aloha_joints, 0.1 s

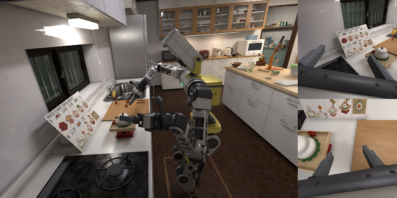R joints 106 45 -110 120 -129 54 71, 511 -108 166, 67 25 -70, 35 -94 0, 75. L joints 10 34 54 119 -89 83 -49, 399 413 316, 88 -47 -7, -46 -81 -37, 110. Torso joints 416. Base. Camera 285 965 622, 6 -92 -38, -100 -3 -7
[0.179, 0.591, 0.945, 2.077, -1.548, 1.457, -0.847, 1.00, 1.852, 0.790, -1.925, 2.095, -2.247, 0.941, 1.242, 0.68, 0.416, 0.000, 0.000, 0.000]

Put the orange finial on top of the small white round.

[0.179, 0.592, 0.944, 2.078, -1.549, 1.456, -0.845, 1.00, 1.862, 0.943, -1.975, 2.082, -2.224, 0.846, 1.109, 0.65, 0.416, 0.000, 0.000, 0.000]
